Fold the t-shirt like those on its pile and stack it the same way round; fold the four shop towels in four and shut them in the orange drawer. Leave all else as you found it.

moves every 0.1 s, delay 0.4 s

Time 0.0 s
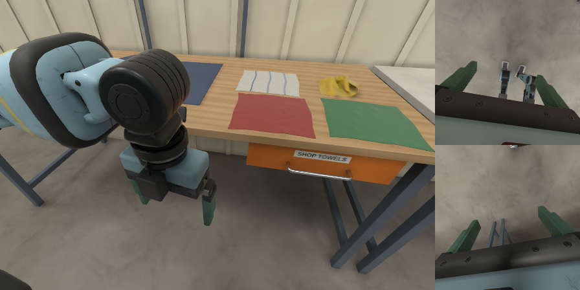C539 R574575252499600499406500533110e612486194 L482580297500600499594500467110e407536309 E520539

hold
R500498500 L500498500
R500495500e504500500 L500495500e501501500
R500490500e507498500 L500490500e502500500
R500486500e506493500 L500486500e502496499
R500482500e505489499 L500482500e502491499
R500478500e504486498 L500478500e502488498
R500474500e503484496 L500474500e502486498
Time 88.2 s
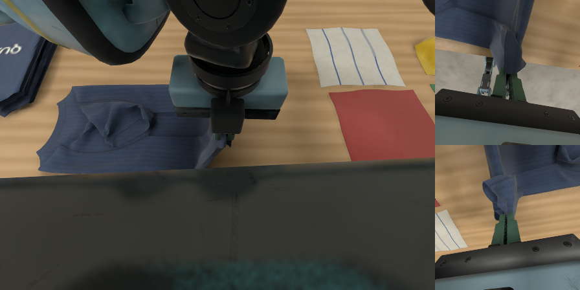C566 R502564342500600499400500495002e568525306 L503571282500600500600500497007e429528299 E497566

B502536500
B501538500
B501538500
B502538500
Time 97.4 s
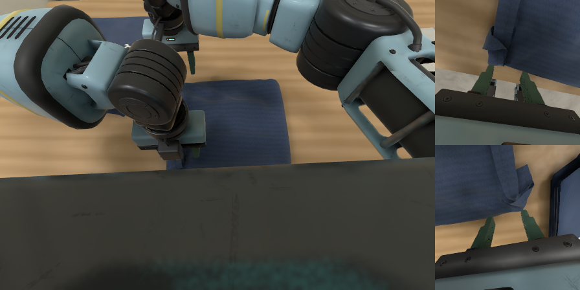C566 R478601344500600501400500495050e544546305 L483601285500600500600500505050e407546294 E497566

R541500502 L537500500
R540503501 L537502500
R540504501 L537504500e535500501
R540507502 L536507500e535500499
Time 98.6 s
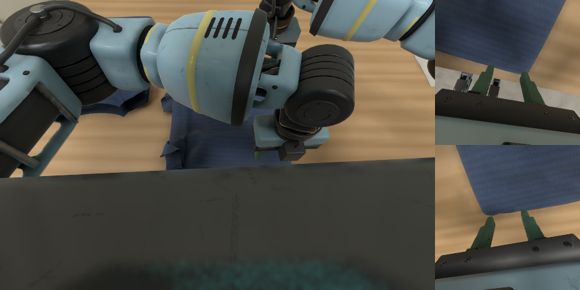C566 R530603346500600500400500496050e593548302 L531604286499600500600501505050e456548298 E497566

hold
R500504498 L498505497499500500500
R499510496 L497511495
R499518496499499500500 L497518496
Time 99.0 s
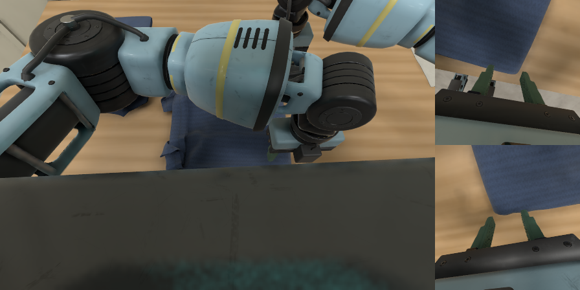C566 R536606347500600500400500496050e598550300 L537606286500600501600500505050e461549297 E497566

R500523498 L498523498
R500522499 L498521499e498508499
R500515499 L499515500
R500508500 L500508500
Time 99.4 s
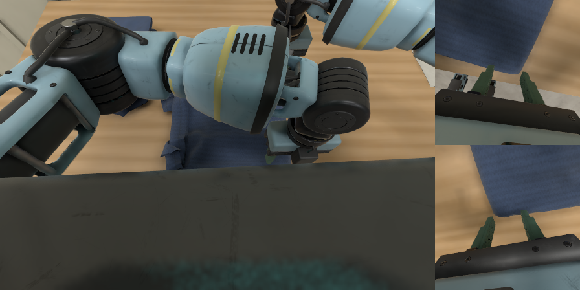C566 R536608346500600500400500496050e598551300 L536608285500600500600500505050e460551297 E497566

hold
hold
hold
hold
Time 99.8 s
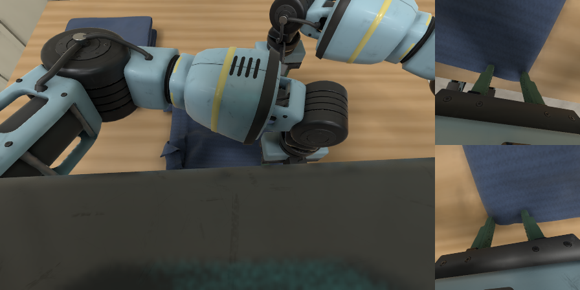C566 R536616345500600499400500495050e597555299 L535616284500600500600500505050e460555296 E497566

R500501500 L500501500
R500503500 L500502500
R500504500 L500503500
R500504500 L500504501
R500504500 L500504501
L500503500
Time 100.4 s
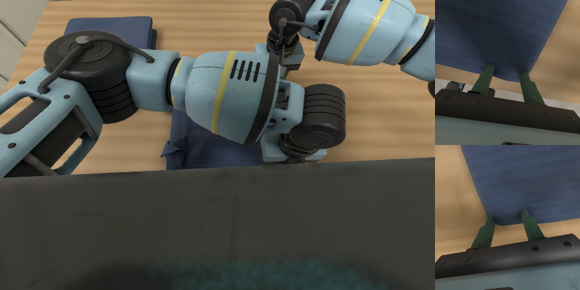C566 R536617345500600499400500495050e597555299 L535617284500600500600500505050e460555296 E497566

R500502500 L500503500
R500503500 L500504500
hold
R500503500
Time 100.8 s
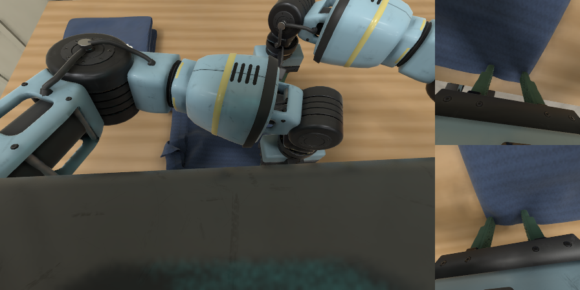C566 R536619345500600499400500495050e597556299 L535619284500600499600500505050e460556296 E497566

L500502500
R500503500
L500502501
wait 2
L500502500
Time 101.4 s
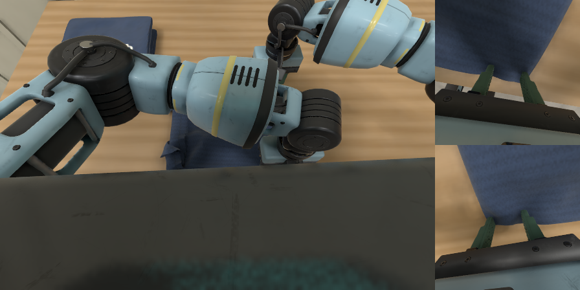C566 R536619345500600499400500495050e597556299 L535620284500600500600500505050e460557296 E497566

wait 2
R500503500500500500492 L500502500500500500492
L499502500
R499503499500500500492 L499503500500500500490
L499503500
R499503500500500500495 L498503500500500500495
R499503500
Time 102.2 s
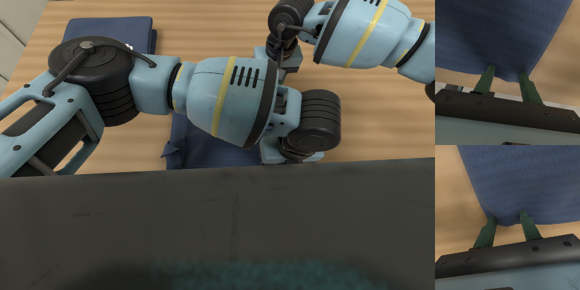C566 R536619345500600499400500495043e597556299 L535620284500600500600500505043e460557296 E497566

R499504500500500500493 L498503501499500500494
R499504500
R499503500500500500494 L498503500500500500493
R498503500
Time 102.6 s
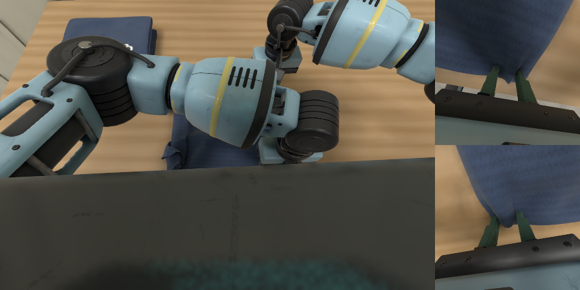C566 R536619345500600500400500495033e597556299 L535620284500600500600500505032e459557296 E497566

R498504500500500500494 L498503500500500500494
hold
R499503500500500500493 L498503500499500501494
hold
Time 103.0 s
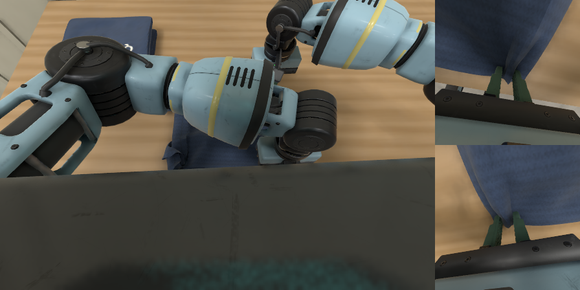C566 R535619345500600500400500495021e596556299 L534620284501600500600499505021e459557296 E497566

R499504500500500500496 L498503500500500500494
R498504500 L497503500500500500500
hold
R498503500 L497504501
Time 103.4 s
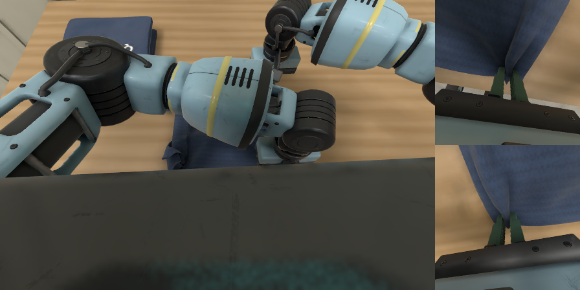C566 R534619345500600500400500495011e596556299 L534620284500600500600500504012e458557297 E497566

hold
R498504500 L497503500
L498503500
hold
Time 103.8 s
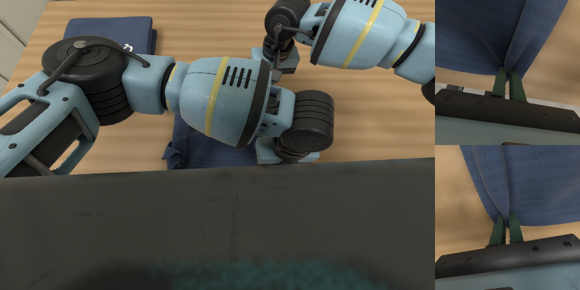C566 R534619345500600500400500496008e596556300 L533620284501600500600499504009e457557297 E497566

hold
hold
hold
hold
hold
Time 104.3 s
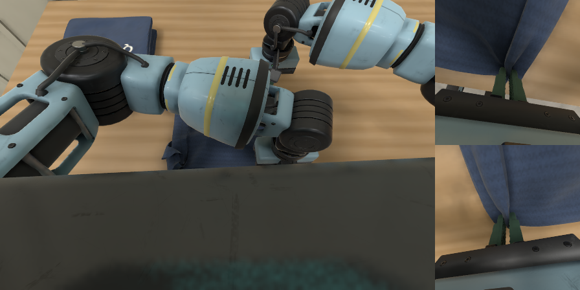C566 R534619345500600500400500496008e595556300 L533620284501600500600499504008e457557297 E497566

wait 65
R495499500500502500500 L495498500500502501500
R491493500500504500500 L490492500500504502500
R485485500500504500500 L485484500500504501500
R482478500500503500500 L482478500500503500500
R482476501 L481475500
R483476501500501500500 L482475501
R483475501 L483475501499501501500
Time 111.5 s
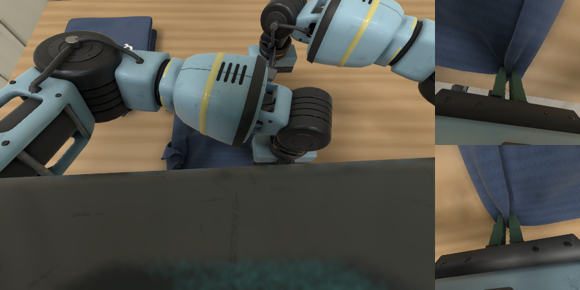C566 R531617345500600500400500499008e594556300 L530617284499600500600501500008e456556297 E497566

R484474502500501500500 L482475501
R484475502500501500500 L482475501500501500500e483484503
R484475502500501500500 L483475501e483483502
R485475502500501500500 L483475501500501500500
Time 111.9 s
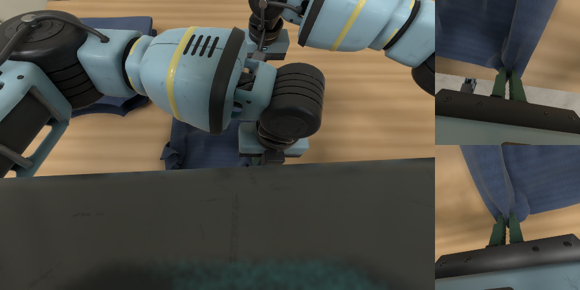C566 R525608345500600500400500501008e589552303 L523608284500600500600500499008e448551299 E497566

R485475502500501500500 L483475502
R486476501500502500500 L482476502499502501500
R487475502500503500500 L482476502500503501500
R488476503500504500500 L481476502500504500500
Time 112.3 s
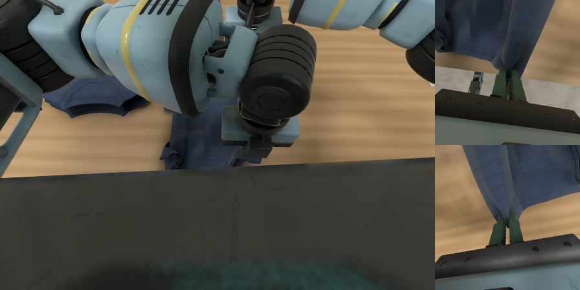C566 R517595346500600500400500503008e583546305 L515595285500600500600500497008e441544300 E497566

R489477503500504500500 L480477503500504500500
R490477503501504500500 L480477503500504500500
R491478503501505500500 L480477504500505500500e481484496
R492477502500506500500 L480478504500506500500e478476494
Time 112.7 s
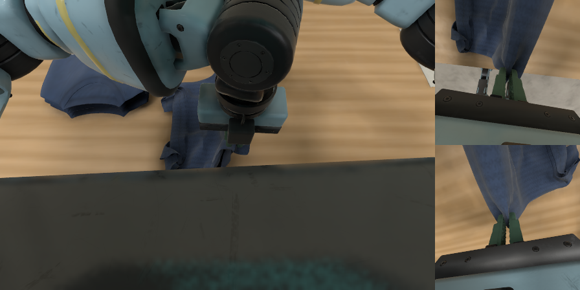C566 R511585347500600499400500506008e576540307 L507585286499600500600501493008e433538300 E497566

R494477502500507500500 L480478505500507500500e478477493
R496477503500507500500e493481498 L480477505499508501500e481483493
R498477503500508500500e494477497 L481476505499508501500e483486493
R500475502500509500500e495481497 L483475506500509500500e482478491
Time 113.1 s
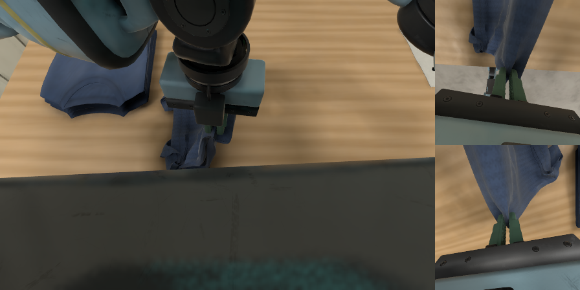C566 R506574348500600500401500514008e571535307 L498574287500600500599500486008e424533299 E497566

R502476501500510500500e498484497 L483476507500509500500e483479491
R505476501501511500500e501482496 L484476508500510500500e485484490
R508475501501512500500e503478495 L484475510500512500500e484480488
R510476500500513500500e505481495 L484476511500514501500e486483489
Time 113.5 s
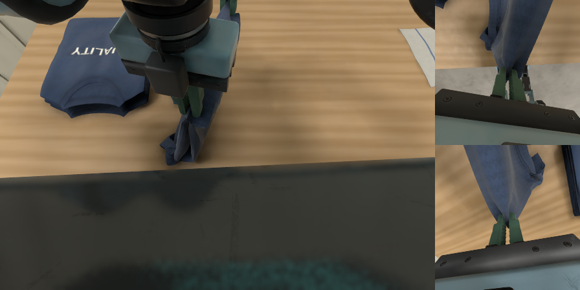C566 R505564349500600500403500525008e567527306 L489564289499600500597501475008e415524296 E497566

R511477499500514501500e506482494 L483477512500514501500e488485490
R512479498500515500500e508481493 L483479513500515500500e487485488
R512478496500516500500e508482493 L483479514500516500500e489484488
R512478494500516500500e510482492 L484479515500517500500e490481486
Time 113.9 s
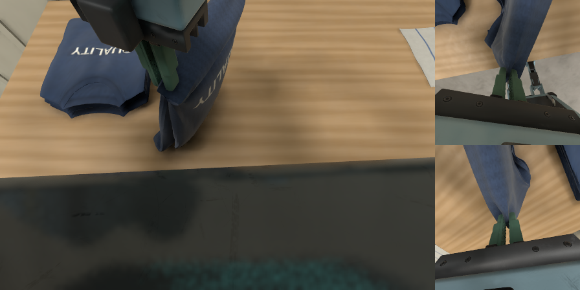C566 R507553349500600500409500541008e567519305 L482553293499600500591500459008e408515291 E497566

R513479492500517500500e511481491 L485479516501517500500e492481486
R513480490500518500500e512483491 L485480515501517501500e494488490
R512481488500518500500 L486481515500518501500e497491493
R511482485500517500500 L488481515500518500500e499490494
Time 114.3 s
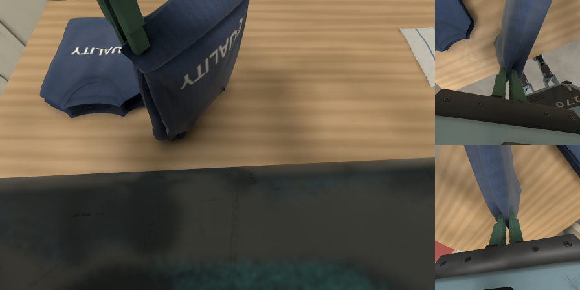C566 R512543348500600500421500561008e570510302 L475544299499600500579500439008e403509286 E497566

R511483483500518500500 L490483514500518500500e499494496
R511484480500518500500 L492484513500518500500e501492496
R511485479500518500500 L494485512501518501500e503490495
R510485477500518501500 L496485511501518500500e504493498
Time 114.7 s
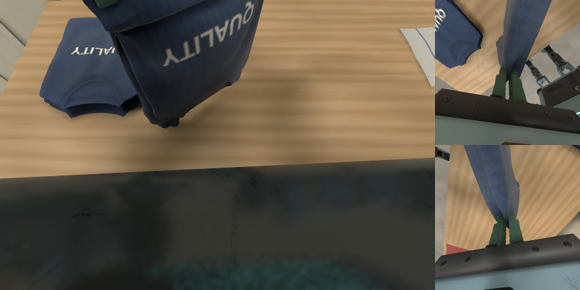C566 R518535343500600500440500580008e575503298 L468535306499600500560501420008e400502281 E497566

R509487475500517501500 L497487510500518500500e505498502
R508486474500517500500 L498487510500518501500e507498503
R507489474499517500500 L500489510500517501500e508495501
R506491478500514500500 L501491508501514500500e506493498
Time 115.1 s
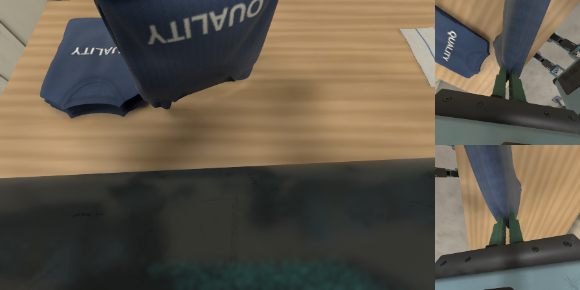C566 R523528334500600500464500593008e583498294 L465528312499600501537501407008e400498279 E497566

R504494484500510500500 L502494505501510500500e504494498
R502497492499506500500 L501497502500505500500e502497499
L500499501500502500500e500499499
Le500500499
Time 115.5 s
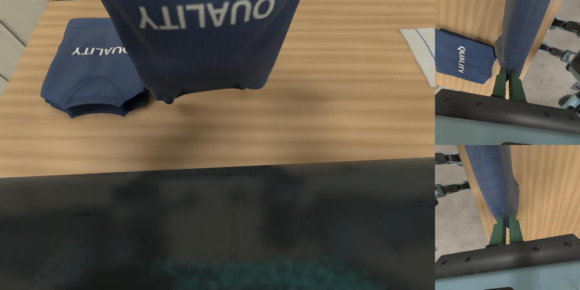C566 R526523323499600500488500599008e590494289 L465523316499600500512500401007e403497280 E497566

hold
hold
hold
hold
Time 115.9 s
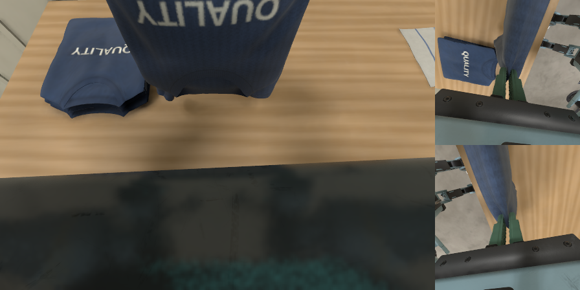C566 R527522320500600500496500600008e592492287 L465522317500600501504501400007e405495279 E497566

hold
hold
hold
hold
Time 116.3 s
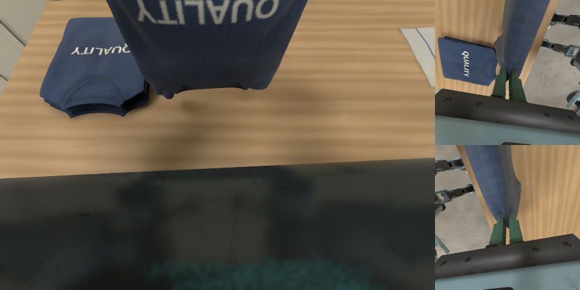C566 R527521320499600500495500600008e592492287 L465521317500600501505501400007e405495279 E497566

hold
hold
hold
hold
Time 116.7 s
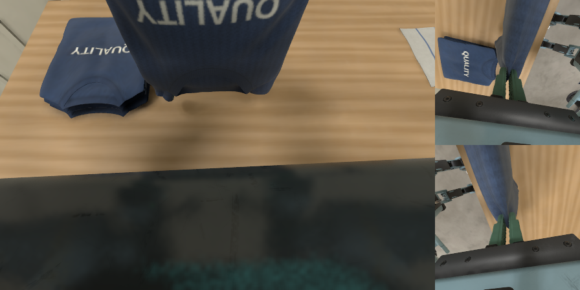C566 R527521320500600500495500600008e592492287 L465521317500600501505501400007e405495279 E497566

hold
hold
hold
hold
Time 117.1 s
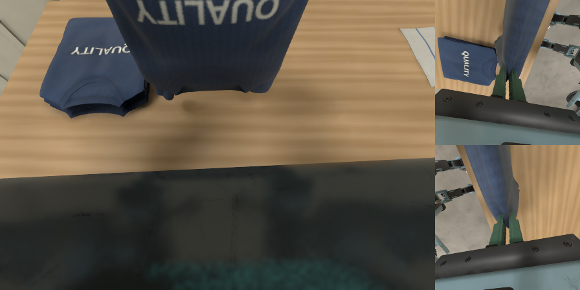C566 R527521320500600500495500600008e592492287 L465521317500600501505501400007e405495279 E497566

hold
hold
hold
hold
